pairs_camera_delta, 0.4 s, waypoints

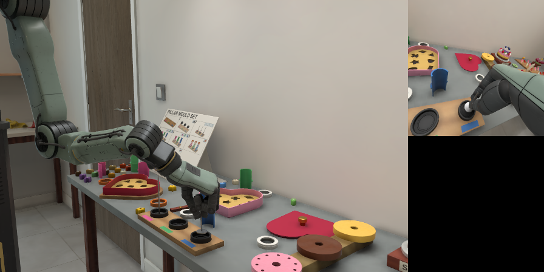R -5 201 993, 5 91 42, 100 -5 -2, 0, tips 20 43 149, 23 62 150, 8 52 85, -13 49 76. Base. Camera 1262, -1 -98 -17

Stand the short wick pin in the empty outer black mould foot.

position x=+0 y=+10 z=+2 rotation rx=+0.7 ry=-0.5 rz=+2.9 thumb thumb_x=+1 thumb_y=+6 thumb_z=-1 index index_x=+0 index_y=+1 index_z=+0 middle middle_x=+0 middle_y=+0 middle_z=+1 ring ring_x=+0 ring_y=+0 ring_z=+0 | base forward=+0 left=+0 turn_left=+0.0
